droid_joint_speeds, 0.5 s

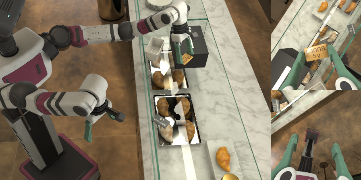R joints 114 7 6 -156 115 -159, 528 10 1331, 0 0 -100, 0 -100 0, 100. L joints 57 66 65 62 -110 -2, 518 532 1259, 39 -9 -92, 2 -99 10, 68. Torso joints 880. Camera 968 -319 2220, -40 47 -79, 75 66 0

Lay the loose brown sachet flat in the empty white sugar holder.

[0.00, 0.00, 0.00, 0.00, 0.00, 0.00, 0.00, -0.64, 0.75, 0.29, 0.80, 0.07, 0.40, 0.38, 0.000]
